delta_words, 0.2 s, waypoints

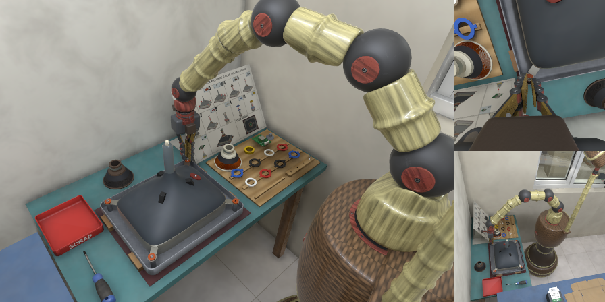R -115 763 901, -1 100 0, -84 -1 -54, 8. Base. Camera 834, 3 63 77, 100 -5 0

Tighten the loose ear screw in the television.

R near 1 tipaway 0 close 8 B500500500
